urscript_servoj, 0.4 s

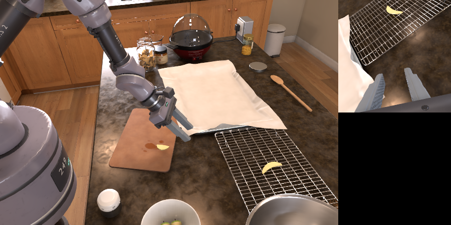R joints -11 43 120 -145 27 -14, 565 37 104, 59 -15 -79, -39 -91 -12, 40. Torso joints 286. Camera 439 -565 676, 9 78 -62, 99 -16 -5
servoj([-0.1974, 0.7431, 2.0986, -2.5331, 0.4692, -0.2512])
rq_move(162)
set_torso([0.286])

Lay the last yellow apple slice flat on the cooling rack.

servoj([-0.4029, 0.8003, 2.2390, -2.4259, 0.6774, -0.2531])
